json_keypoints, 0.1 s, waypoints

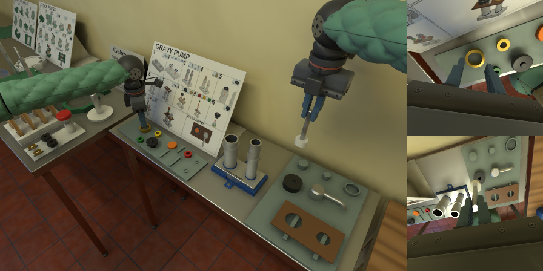R 818 -532 264, 0 -1 -100, -53 -85 1, 11. L 986 -7 59, 0 0 -100, -91 -42 0, 40. Base. Camera 310 -368 637, 72 14 -68, 16 -99 -3
{"right": {"points": [818.1, -531.2, 384.0, 826.1, -519.0, 263.9, 809.7, -545.4, 264.2]}, "left": {"points": [986.0, -7.0, 178.6, 958.8, -19.3, 58.5, 1013.5, 5.9, 58.6]}, "base": [0.0, 0.0, 0.000]}

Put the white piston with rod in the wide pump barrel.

{"right": {"points": [826.3, -450.2, 404.1, 833.8, -438.8, 284.1, 819.4, -462.6, 284.1]}, "left": {"points": [986.5, -6.6, 178.8, 958.6, -19.7, 58.9, 1013.3, 5.5, 58.6]}, "base": [0.1, 0.1, 0.001]}
